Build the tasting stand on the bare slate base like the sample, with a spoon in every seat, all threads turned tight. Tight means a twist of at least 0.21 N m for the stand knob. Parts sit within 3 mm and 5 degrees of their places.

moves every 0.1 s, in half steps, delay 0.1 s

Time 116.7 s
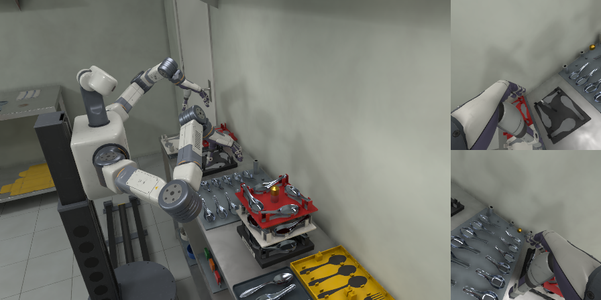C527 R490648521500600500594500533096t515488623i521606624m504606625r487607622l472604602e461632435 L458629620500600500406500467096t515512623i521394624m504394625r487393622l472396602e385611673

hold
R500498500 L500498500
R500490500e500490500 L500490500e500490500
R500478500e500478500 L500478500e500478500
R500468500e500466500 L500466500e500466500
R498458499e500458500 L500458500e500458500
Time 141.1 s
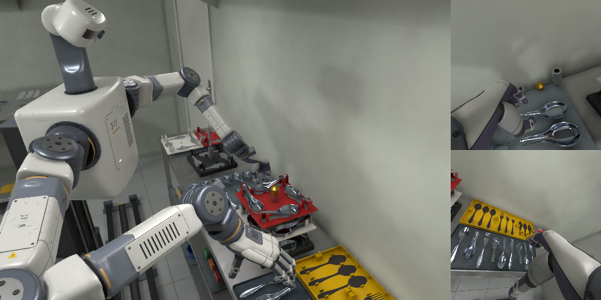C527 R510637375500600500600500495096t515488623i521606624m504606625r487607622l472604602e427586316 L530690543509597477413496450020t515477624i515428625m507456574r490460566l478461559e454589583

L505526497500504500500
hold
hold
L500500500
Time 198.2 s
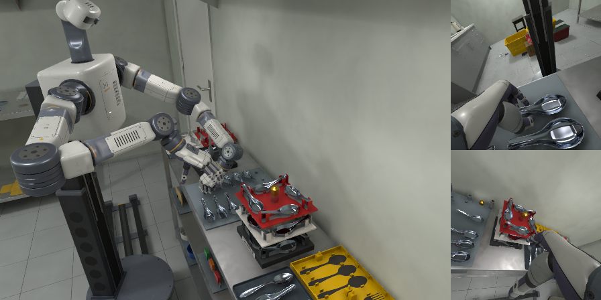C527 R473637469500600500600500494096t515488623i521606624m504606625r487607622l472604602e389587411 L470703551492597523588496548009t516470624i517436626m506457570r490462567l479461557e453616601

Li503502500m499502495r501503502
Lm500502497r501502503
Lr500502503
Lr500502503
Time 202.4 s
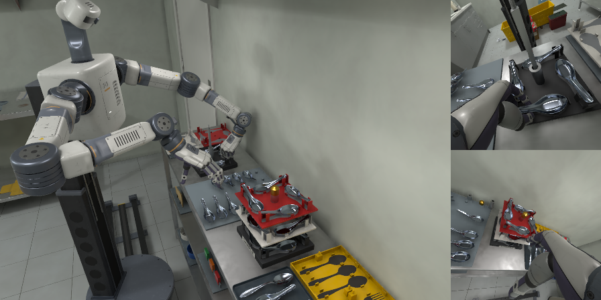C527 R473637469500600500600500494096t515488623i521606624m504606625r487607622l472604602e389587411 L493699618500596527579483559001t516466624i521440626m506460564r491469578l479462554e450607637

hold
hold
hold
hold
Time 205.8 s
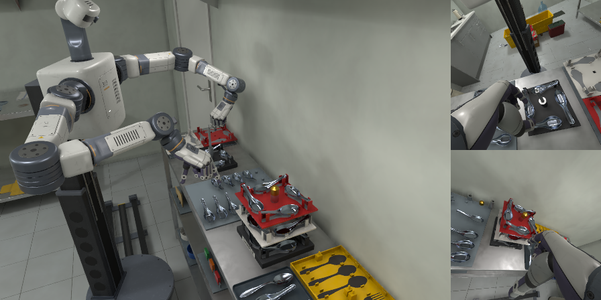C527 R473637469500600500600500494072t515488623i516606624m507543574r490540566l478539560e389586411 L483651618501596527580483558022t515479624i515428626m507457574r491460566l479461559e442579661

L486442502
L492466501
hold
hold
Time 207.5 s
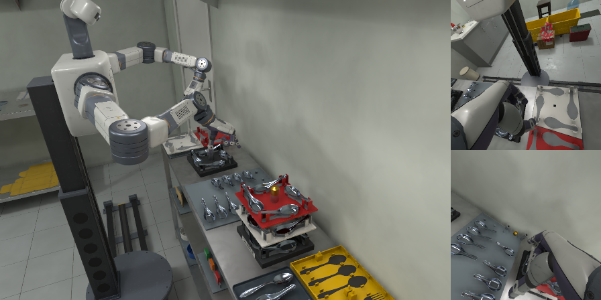C527 R493637530500600500594500534072t515488623i516606624m507543574r490540566l478539560e438586444 L441643671489596525550483585022t515479624i515428626m507457574r491460566l479461559e385576695

B500507546
B500505531
B500502515
hold
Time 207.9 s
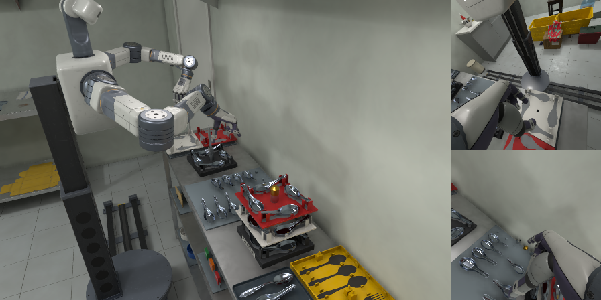C527 R494637547500600500590500543072t515488623i516606624m507543574r490540566l478539560e448586454 L428643682487596524542484589022t515479624i515428626m507457574r491460566l479461559e372576700

hold
hold
hold
hold
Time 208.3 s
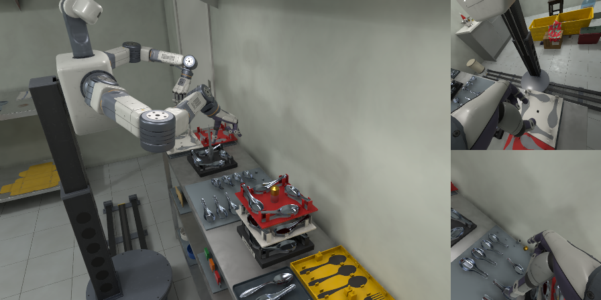C527 R494637546500600500590500543072t515488623i516606624m507543574r490540566l478539560e448586455 L429643681487596524542483589022t515479624i515428626m507457574r491460566l479461559e371576700

hold
R498500503502500501500
R494502511506500505500
R486504525511500511500
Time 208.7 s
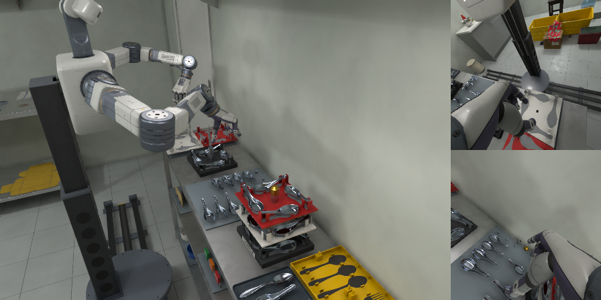C527 R494637547500600501590500543072t515488623i516606624m507543574r490540566l478539560e449586455 L428643681487596524542483589022t515479624i515428626m507457574r491460566l479461559e371576700

R478504539518502516500
R470504553526502522500
R463500562531504529500
R454496573536504535500e517508521
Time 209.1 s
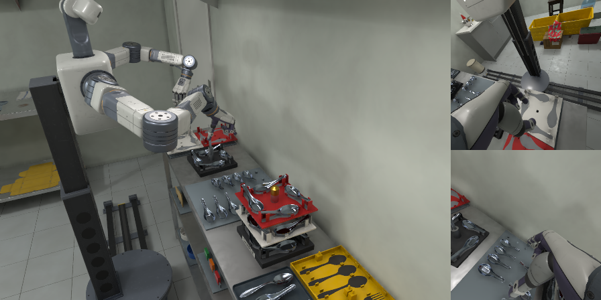C527 R489638555488598514590505542072t515488623i516606624m507543574r490540566l478539560e450587457 L428643681487596524542483589022t515479624i515428626m507457574r491460566l479461559e371576700

R448490581538506542500e520506520
R445480589544510548500e520510523
R439470597547512556500e522514527
R438456601550516563500e523516530
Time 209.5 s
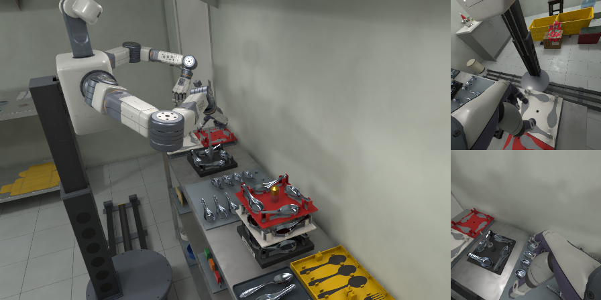C527 R476633575459580544588523541072t515488623i516606624m507543574r490540566l478539560e455590462 L428643681487596524542483589022t515479624i515428626m507457574r491460566l479461559e371576700

R441444601551518572500e523518533
R446430600552520580500e523520535
R453420598552522587500e525520539
R466410594550526593500e526520542
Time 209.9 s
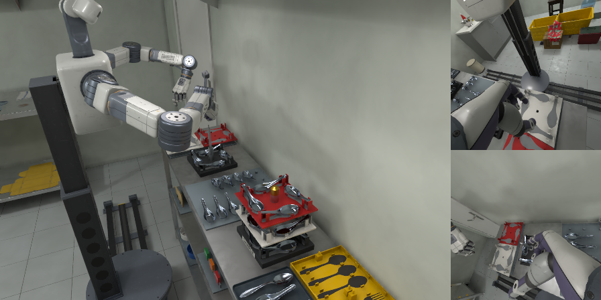C527 R465621593438540568577547543072t515488623i516606624m507543574r490540566l478539560e458592467 L428643681487596524542483589022t515479624i515428626m507457574r491460566l479461559e371576700

R483404588546528601500e524522544
R501404581543528606500e524522548
R520410573541530612500e522522550
R536420565536530618500e521520551
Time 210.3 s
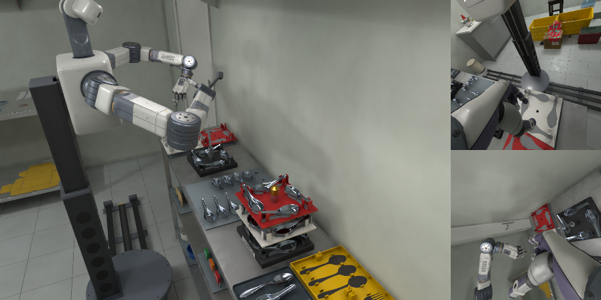C527 R463600610448475582542575550072t515488623i516606624m507543574r490540566l478539560e463596476 L428643681487596524542483589022t515479624i515428626m507457574r491460566l479461559e371576700

R552438560532530623500
R564458554526530623500
R573482553523530628500
R572508547517530626500
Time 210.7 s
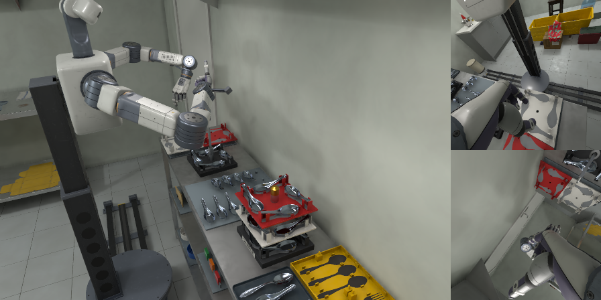C527 R476587622505437577488577563072t515488623i516606624m507543574r490540566l478539560e467601486 L428643681487596524542483589022t515479624i515428626m507457574r491460566l479461559e371576700

R568532547513530628500e514516561
R557552541508530624500e511516558
R542568540504530624500
R525574537502530620500
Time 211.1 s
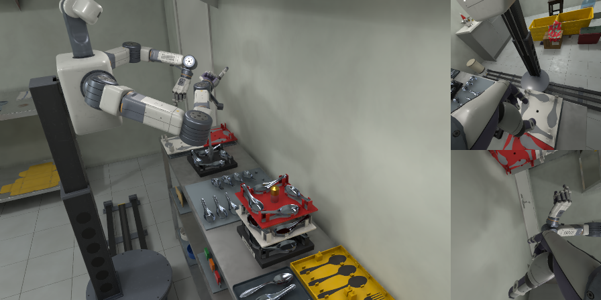C527 R491595630566462565449542575072t515488623i516606624m507543574r490540566l478539560e470604498 L428643681487596524542483589022t515479624i515428626m507457574r491460566l479461559e371576700

R507576533499530617500e512496557
R491572528496528610500e512488554
R477566523494528604500e511482551
R461562518490528598500e510480550
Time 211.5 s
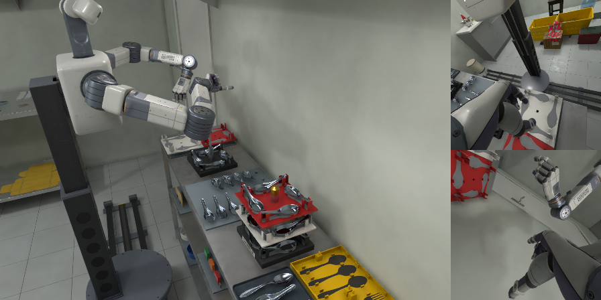C527 R493612636583523550448502586072t515488623i516606624m507543574r490540566l478539560e472604509 L428643681487596524542483589022t515479624i515428626m507457574r491460566l479461559e371576700

R450556512486528590500e509478547
R444548507484528581500e508478546
R442542503483528572500e506480542
R440536499480526565500e505478539
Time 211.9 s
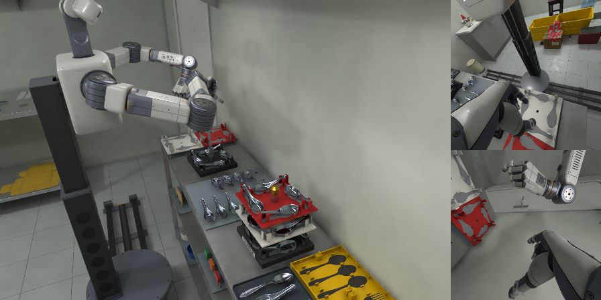C527 R481625637559575529473485595072t515488623i516606624m507543574r490540566l478539560e474600520 L428643681487596524542483589022t515479624i515428626m507457574r491460566l479461559e371576700

R440530497481524558500e503482535
R442524493481520551500e501486531
R449518491483518542500e501486526
R454514490483516535500e501486521
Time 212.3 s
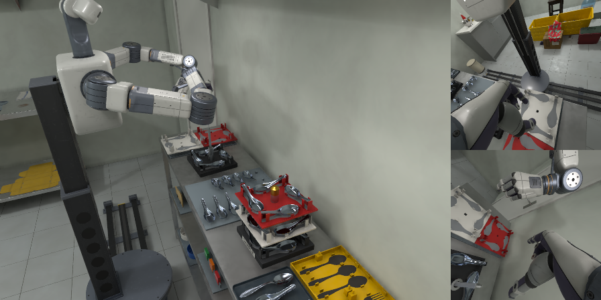C527 R470631636535593513490490599072t515488623i516606624m507543574r490540566l478539560e474597525 L428643681487596524542483589022t515479624i515428626m507457574r491460566l479461559e371576700

R462510491484514528500e501484521
R469508494486510522500
R478504496492506514500
R488502496496504509500
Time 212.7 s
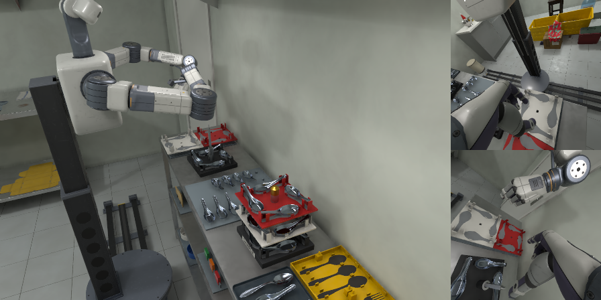C527 R462633634518598501500499600072t515488623i516606624m507543574r490540566l478539560e474595529 L428643681487596524542483589022t515479624i515428626m507457574r491460566l479461559e371576700

R495500496
hold
hold
hold
R496516512500496500500t500511501i500489501 L492512501497492500500
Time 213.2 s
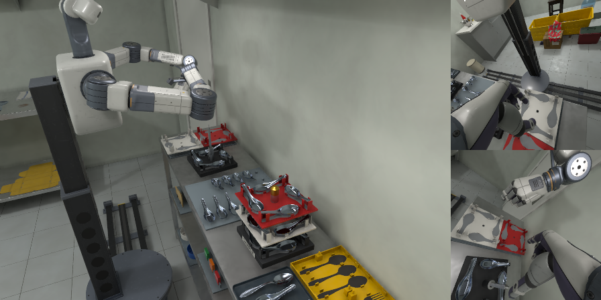C527 R461633633515599500501500600072t515488623i516606624m507543574r490540566l478539560e474595530 L428643681487596524542483589022t515479624i515428626m507457574r491460566l479461559e371576700

R492536524501492498500 L480528503497484500500
R483568542500486497500t500514501i500486501 L465554506493468502500
R478594559501478496500t500512500i500487500 L450576510490456503500
R471620574501472496500t500513500i500486500e469550564 L435600513487440500500
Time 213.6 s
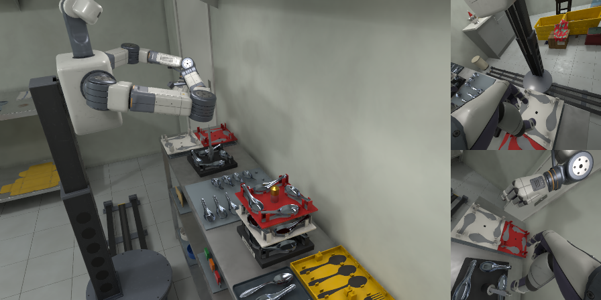C527 R459642639516599501495500600051t515501624i516591625m507543574r490540566l478539560e471601536 L424649681483597519528486595022t515479624i515428626m507457574r491460566l479461559e364581702

R467634583501470496500t500513500i500488500e459554574 L422614513486432499500
R466636584501470496500t500512500i500488500e449556580 L420616512486430499500
R468632579502472494500t500510500i500495500e442556579 L426608511487436497500
R474618563504476495500t500502500i500495500e445548569 L444594507491450496500
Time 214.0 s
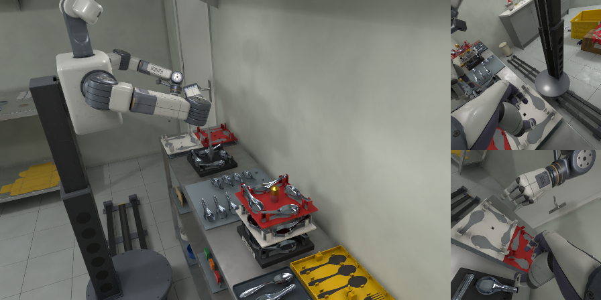C527 R454664652518598504478501597030t515515624i516577625m507543574r490540566l478539560e465608547 L411668683478597503491494599022t515479624i515428626m507457574r491460566l479461559e350587704

R482596544502482497500t500502500 L464576505494468495500
R492572524 L483558502497484498500
R499550512t501512498i501489498m500500498r500501498l501500498 L494540501
R500526503t500504499i500496499m500501500r500500499l501500500 L500522500
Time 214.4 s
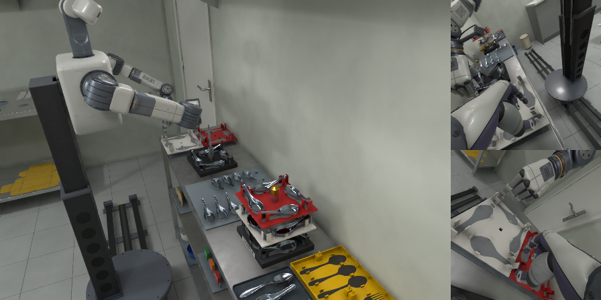C527 R450685662520598507465501594023t515520624i516572625m507543574r490540566l478539560e455617558 L403685684480598493465500594022t515479624i515428626m507457574r491460566l479461559e342593703

R500510500t499500500i499502500
Rt499496501m500500501r500500501l500500501
hold
R500500500
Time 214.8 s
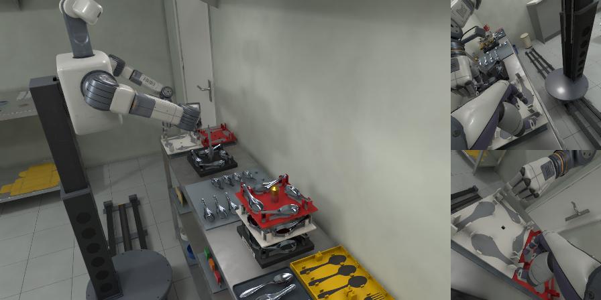C527 R450687663520598507465500594020t515522624i515571625m507544574r490540566l479539559e454618559 L403687684480598493465500594022t515479624i515428626m507457574r491460566l479461559e343593703

hold
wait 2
R501512498 L502512497498498499500
R501524498502498501500 L502524497e516504499
R501534498 L502532497e517510498
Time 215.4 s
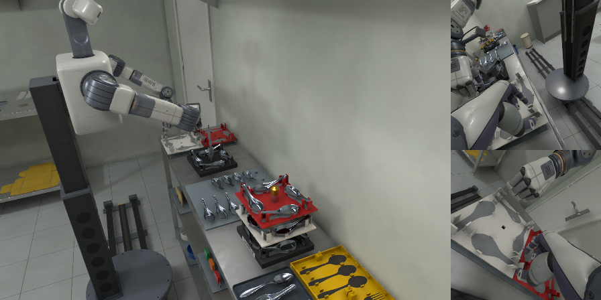C527 R450689662520598508465500594021t515522624i515572625m507543574r490540566l479539560e453619559 L403689683481598492465501594022t515479624i515428626m507457574r491460566l479461559e344594703

R501532498 L503530500
R500524500 L501524498
R500514500 L500514500
R497506500 L500506500
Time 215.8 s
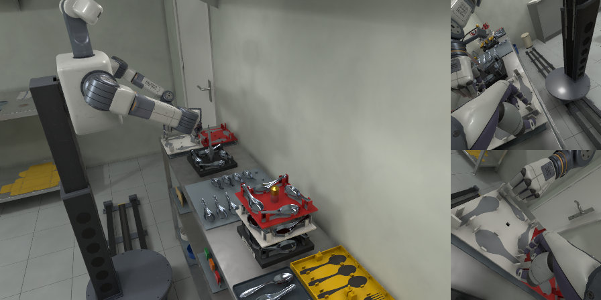C527 R450694662519598508464499593021t515522624i515572625m507543574r490540566l479539560e452621559 L403693683481598492465501593022t515479624i515428626m507457574r491460566l479461559e346596702

hold
R500502500 L500500500
hold
hold
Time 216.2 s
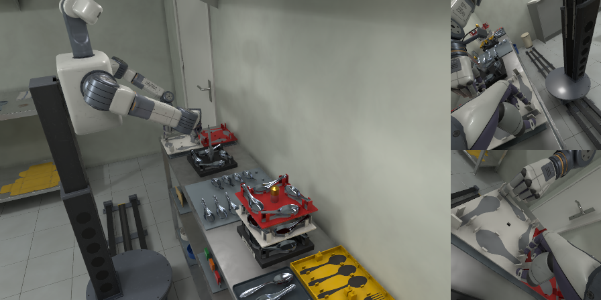C527 R450694662519598508465499593021t515522624i515572625m507543574r490540566l479539560e451621559 L403694683481598492465501594022t515479624i515428626m507457574r491460566l479461559e346596702

Rt500506500i500496500 Lt500494500i500507500
hold
Rt500506500i500496500 Lt500494500i500507500
Rt500505500i500496500 Lt500495500i501507500
Rt500499500i500496500 Lt500501500i501507500
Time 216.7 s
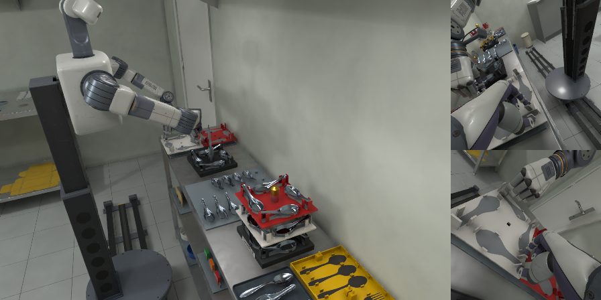C527 R450694662519598508465499594015t515526625i515569625m507543574r490540566l479539560e451621559 L403694683481598492465501594014t515474625i515434626m507457574r491460566l479461559e346596702

Ri500496500 Lt500497499i500505498
Rt501501500i500501500 Lt500490497i501510496m500500498r499499498l500500499
Rt501509498i501495498m500500499r500500499l500500499 Lt501482495i502514495m500500497r500500497l500500497
Rt502515496i502489496m500500497r500500497l500500497 Lt502480494i503517494m500500497l501500497
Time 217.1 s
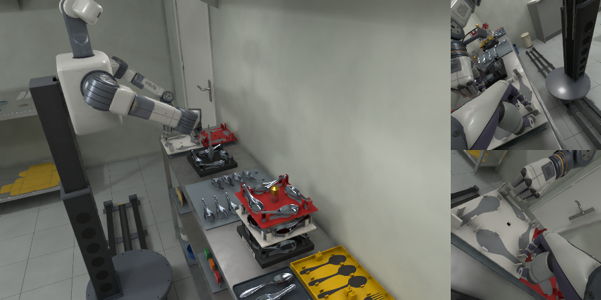C527 R450694663519598508465499593013t515526625i515566625m507543574r490540566l479539560e451621559 L403694683481598492465501594012t515474624i515437625m507457574r490460566l479461559e346596702

Rt502519494i502484495l501500497 Lt502482495m500500497r500500497
Rm500500497r500500497 Lm500500497r500500497l501499498
Rt501516495m500500497r500500497l501501498 Lm500500497l500500498
Rm500500497l501500498 Lm500500497r500500497l500500498
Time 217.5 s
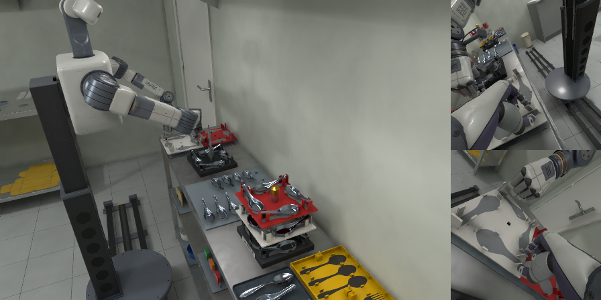C527 R450694662519598508465499594009t515530624i515565624m507543571r490540563l479539557e451621559 L403694683481598492465501594011t515473624i516438625m507456570r490460562l479461556e346596702

Rm500500497r500500497l500500498 Lm500500497l500500498
Rm500500497r500500497l500500498
Lm500500497r500499497l500499498
Rm500500497r500501497l500501498
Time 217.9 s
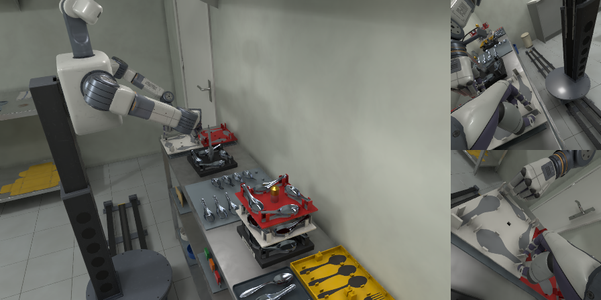C527 R450694662519598508465499593010t515530624i515565624m507544567r490540560l479540554e451621559 L403694683481598492465501593011t515473624i516438625m507456566r491460560l479460553e346596702

hold
L501498498m500499498r499499499l500499499
Rm500501498r500501499l500501499
hold
Lt501482495r500499499l500499499
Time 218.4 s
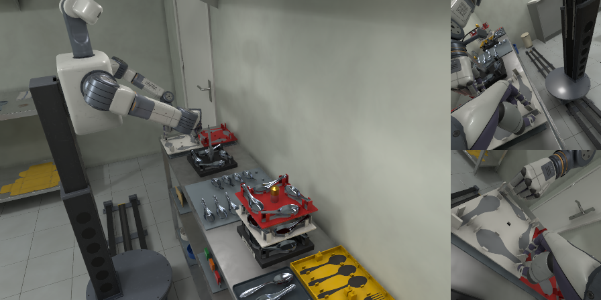C527 R450694662519598508465499593010t515529624i515565624m507544564r490541557l478541552e451621559 L403694683481598492465501594012t516473624i516438625m507455563r490459557l478459551e346596702

Rr499501499
R498496499 L500496500
R495482496 L497482498
R495462494 L495462494
R502434484 L503434482
R515412471 L516414469
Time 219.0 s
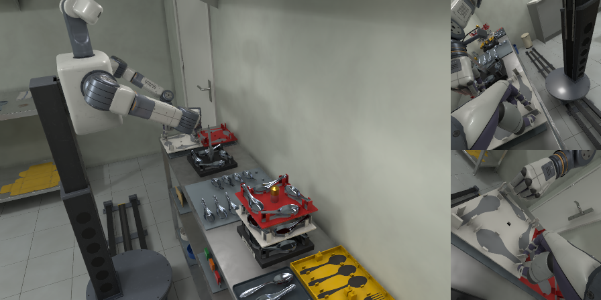C527 R450690662519598508465499593010t515529624i515565624m507545563r490542556l478542551e455619557 L403689683481598492465501594012t516473624i516438625m507455563r490458556l478458551e343593703

R536400457e558448451 L535400454500498500500
R550398448499498502500 L550398445
R560396445 L559396442500498500500e519466505
R560400445 L559400442500498500500
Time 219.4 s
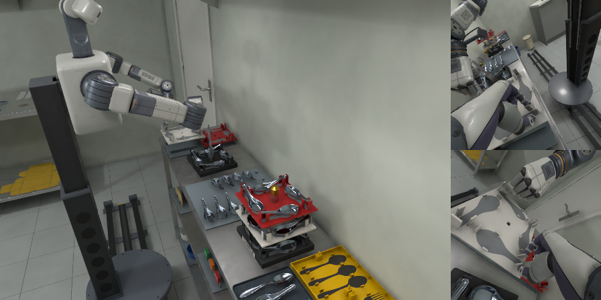C527 R456673655520598508464499593010t514529624i515565624m507545563r490542556l478542551e463612549 L408673675481598492464501593012t516473624i516438625m507455563r490458556l478458551e341588704

R560398445500498500500 L558398441
R558400444 L559400439500498500500
R561404441500496500500 L561404436500496500500
R565408439 L564410433e558474497
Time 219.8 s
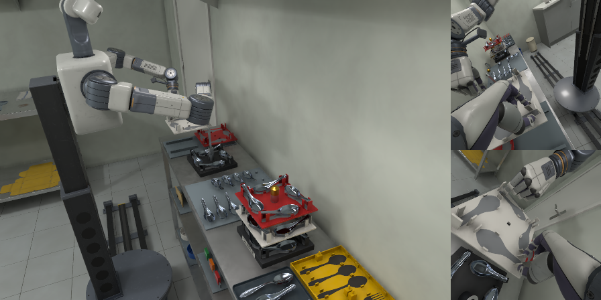C527 R468652643519598508463499593010t514529624i515564624m507545563r490542556l478542551e472600534 L421652663481598492463500593012t515473624i516438625m507455563r490458556l478458551e349582704

R567426435499496502500 L566426430499496502500e565474494
R568444434499496502500 L567444425499496502500e573476490
R571472423500494500500 L569470417500496500500e583486483
R576488414 L573488407498496499500e591494476
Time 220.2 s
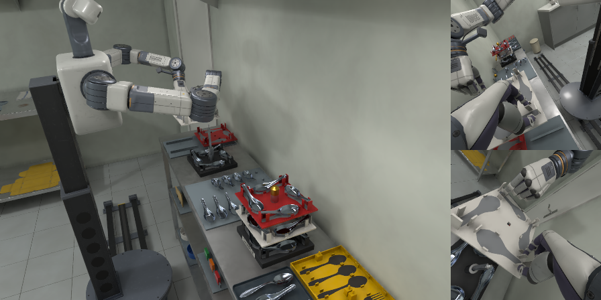C527 R480640632519598509461499592010t514529624i515564624m507545563r490542556l478542551e475595525 L432639651480598492460500592012t515473624i516438625m507455563r490458556l478458551e359578703

R568508414 L568506408
R558518424499498502500 L558516421
R539526449 L538524446501498498500
R521526476e498504483 L519526475
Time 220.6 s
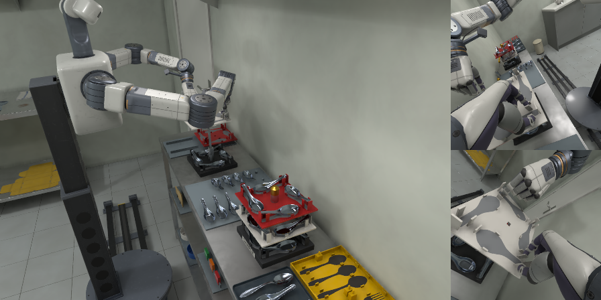C527 R493640616519598509459499591010t514529624i515564624m507545563r490542556l478542551e475596512 L445639634481598491459500591012t516473624i516438625m507455563r490458556l478458551e376578698

R504520495e499500494 L505518494
R499510502498500499500
hold
hold
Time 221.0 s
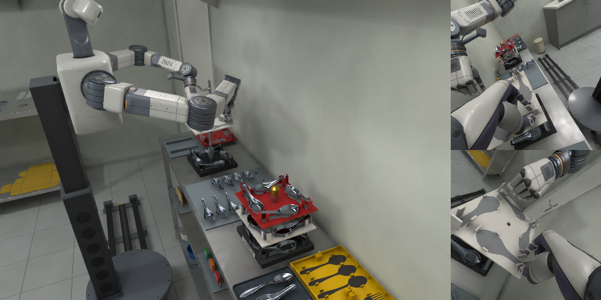C527 R496643613519598509458500591010t514529624i515564624m507545563r490542556l478542551e474596510 L447643630481598491458500591012t516473624i516438625m507455563r490458556l478458551e379580696

hold
hold
hold
hold
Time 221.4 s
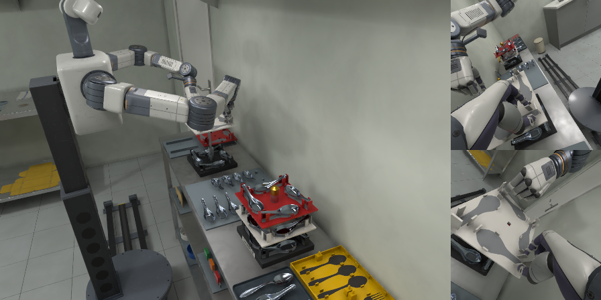C527 R496643612519598509459500591010t514529624i515564624m507545563r490542556l478542551e474596510 L447643630481598491458500591012t516473624i516438625m507455563r490458556l478458551e379580696

R498502499 L500502500
R498506499t503517495r500501499l500500499 L500506500
R500508497503502500500 L501510498
R498510499 L501510498
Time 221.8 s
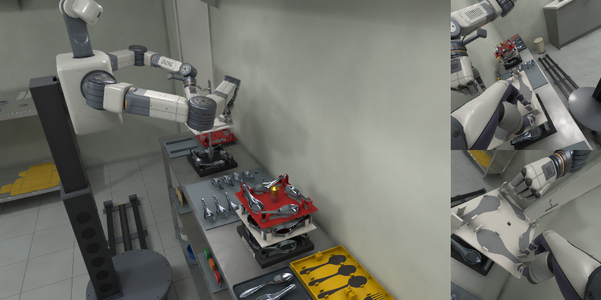C527 R496644613519598509459500591010t515529624i515564624m507545563r490542556l478542551e474596510 L447643630481598491458500591012t516473624i516438625m507455563r490458556l478458551e379580696

R498510499 L500512500i502515495r500499500
R497512500 L500512500
R497512500 L500512500
R499512502 L500510500
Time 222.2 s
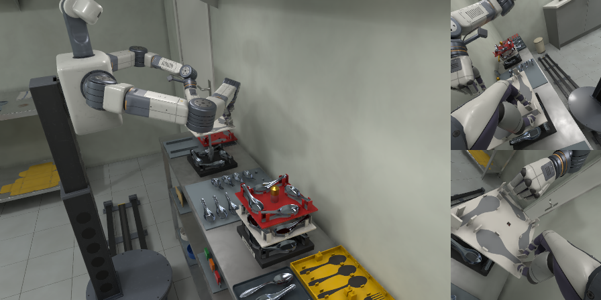C527 R496646612519598510459499591010t515529624i515564624m507545563r490543555l478542550e474598510 L447646630481598491458500591012t515473624i515438625m507455563r490457556l478458551e380582696

R500512500 L500510500
R498512499 L500512500
R498512499 L500512500e504500498
R498510499 L500512500
